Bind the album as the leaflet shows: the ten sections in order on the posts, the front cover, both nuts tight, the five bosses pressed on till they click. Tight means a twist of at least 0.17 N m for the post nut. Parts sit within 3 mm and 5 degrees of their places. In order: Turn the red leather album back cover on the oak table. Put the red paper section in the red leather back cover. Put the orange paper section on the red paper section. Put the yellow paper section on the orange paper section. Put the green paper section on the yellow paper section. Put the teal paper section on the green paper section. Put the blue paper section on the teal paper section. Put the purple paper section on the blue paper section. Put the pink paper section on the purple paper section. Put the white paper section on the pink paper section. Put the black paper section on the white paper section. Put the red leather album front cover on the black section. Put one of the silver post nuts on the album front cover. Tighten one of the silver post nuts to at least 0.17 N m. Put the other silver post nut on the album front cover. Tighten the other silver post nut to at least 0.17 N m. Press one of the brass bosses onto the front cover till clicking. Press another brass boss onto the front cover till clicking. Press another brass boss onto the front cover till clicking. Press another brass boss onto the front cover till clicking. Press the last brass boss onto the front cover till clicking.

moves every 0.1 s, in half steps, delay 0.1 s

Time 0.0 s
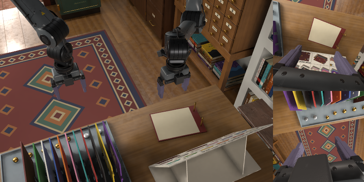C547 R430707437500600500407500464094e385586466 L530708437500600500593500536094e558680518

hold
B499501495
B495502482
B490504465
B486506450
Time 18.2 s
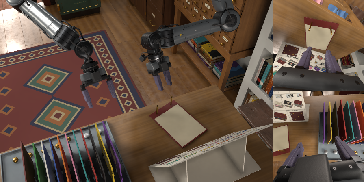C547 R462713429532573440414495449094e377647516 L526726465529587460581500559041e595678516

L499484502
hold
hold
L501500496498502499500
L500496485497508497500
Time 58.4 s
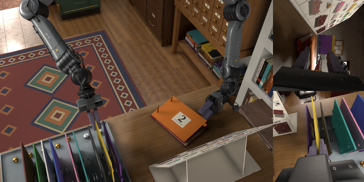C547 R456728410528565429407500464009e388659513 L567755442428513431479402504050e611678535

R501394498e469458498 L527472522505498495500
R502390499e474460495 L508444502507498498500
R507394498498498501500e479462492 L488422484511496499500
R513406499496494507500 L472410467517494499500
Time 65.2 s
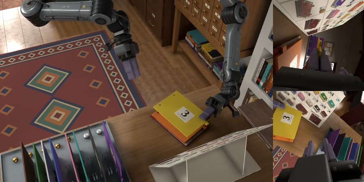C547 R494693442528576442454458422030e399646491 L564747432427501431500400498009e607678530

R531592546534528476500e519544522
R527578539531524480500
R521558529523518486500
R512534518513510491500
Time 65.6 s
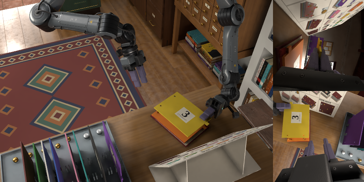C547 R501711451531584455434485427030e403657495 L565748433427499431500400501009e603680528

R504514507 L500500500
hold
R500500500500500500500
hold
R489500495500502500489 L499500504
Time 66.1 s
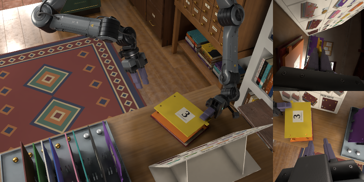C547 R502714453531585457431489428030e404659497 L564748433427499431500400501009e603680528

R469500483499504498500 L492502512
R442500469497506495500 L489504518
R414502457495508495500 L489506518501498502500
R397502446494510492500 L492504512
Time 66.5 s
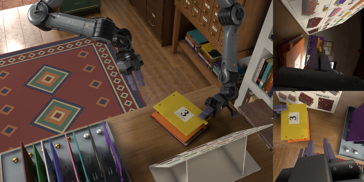C547 R495714449532584456429490430023e398657500 L563749435427499431500400501009e604680530

R391502443492512492500e424460547 L493502509
R391500443492512492500 L499502504
R390500442492512492500 L500504500
R390502442494512492500 L500506500
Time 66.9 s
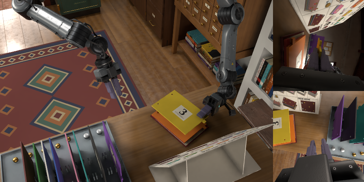C547 R472715437532580449423491437019e382650510 L562750437428499431501400500009e604681532

R391504443494512492500 L498508499
R393502443492512492500 L500508500
R393506445494512492500 L500510500
R396508448494512492500 L500510500
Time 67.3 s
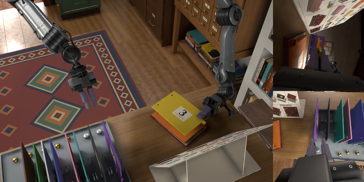C547 R448715424532575442417493445019e374644518 L562752437428499431501400500009e602681531

R404514450493512494500e490488507 L499506498
R411518454495510495500 L500504500
R413520455495510495500
R413522455493510494500
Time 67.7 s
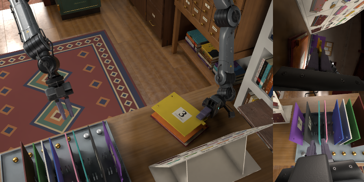C547 R426718413531571437412495452019e372641520 L562753437428499431501400500009e600682530

R415522455493510494500
R413520455495510495500
R415520455496510493500
R427518463495508495500
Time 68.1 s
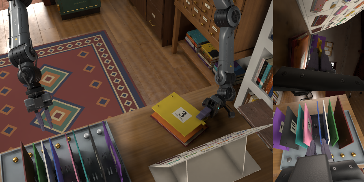C547 R404724402529566431409498460019e375645517 L562753437428499431501400500009e600682530

R447514473497506497500
R467506483
R485502494500504500500
R498500499500502500500
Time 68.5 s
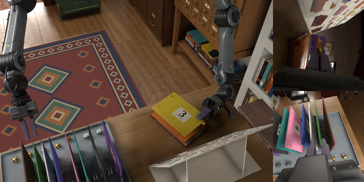C547 R394726397528564429407500463019e377646514 L562753437428499431501400500009e600682530

hold
hold
R501508498 L500500500499500498500
R502518494 L500500500499500496500
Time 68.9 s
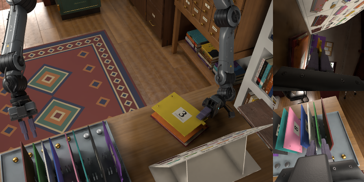C547 R394726397528564429407500464019e377646514 L562753437428499431501400500009e600682530

R508528486 L502500501498500493500
R511532476 L502502501496500491500
R514536466 L500500500497500489500
R515536463 L500500500497500489500
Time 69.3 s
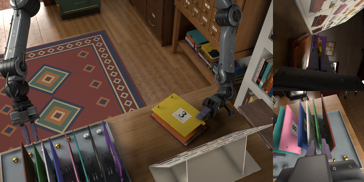C547 R395732394528564429407500464019e382650510 L562754437428502430495400502009e602681531

R513528468 L500500500497500489500
R508518479 L499502502499500489500
R503510490 L500502500498500491500
R501504498500500500500 L500500500497500495500
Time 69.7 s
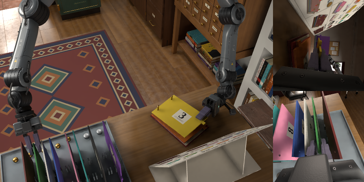C547 R398738387528564429407500463019e393653501 L562754437429507430486401504009e605680532

L500500500499500498500
hold
hold
R500500500500500500481 L502500501500500500540
L502500501500500500540
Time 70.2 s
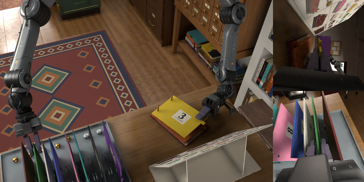C547 R398738387528564429407500463019e394653500 L562754437429508430484401505009e606680532

L502500501500500500540
L502498501500500500540
L500498500500500500540
L500500500500500500531
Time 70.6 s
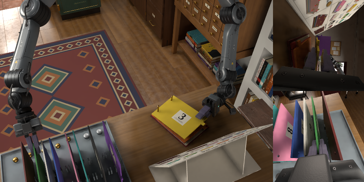C547 R398738387528564429407500463009e394653500 L562754437429508430484401505026e606680532

hold
hold
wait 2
R500498500 L502500501
R500488500 L507500506
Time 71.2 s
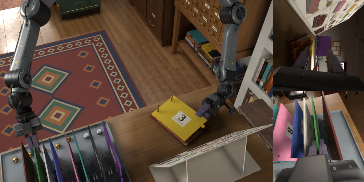C547 R398738387528564429407500463009e393653500 L562754437429508430484401505050e606680532

R500472500 L515500514
R500448500 L526500526501500498500
R500428500e452464522 L534500534
R501408498e450454523 L539498538
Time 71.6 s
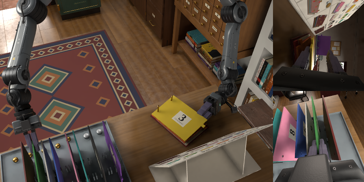C547 R398730387528565429407500464009e386648504 L566754441429509430483402504050e610678536

R501394498e452452524 L536492533
R500386500e454448522 L525472524502500499500
R504386501498498499500e462452518 L512450510504498499500
R525402507496494505500 L493430488509496498500
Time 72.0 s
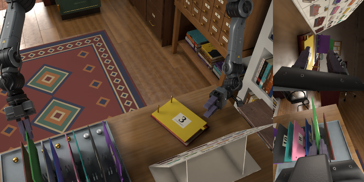C547 R398710387528565429407500464009e378640508 L572751447429510430483402503050e616675541

R550424514495488511500 L477420473515496498500
R579448522491482516500 L469414464519494497500
R602468529490478522500 L465416461519494497500
R615480534489476526500 L460420458522494496500
